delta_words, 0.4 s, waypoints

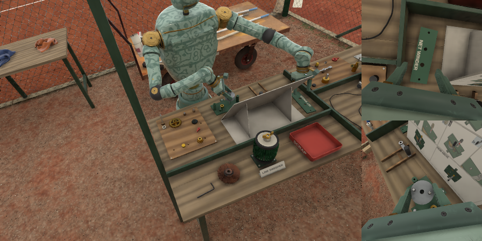R 154 945 1033, 65 76 -4, -5 -1 -100, 53. L 565 973 1029, 6 95 -30, -98 0 -22, 71. Base. Camera 1025, -11 73 67, 99 15 0

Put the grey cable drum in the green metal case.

R down 11 near 1 close 8 B500500500
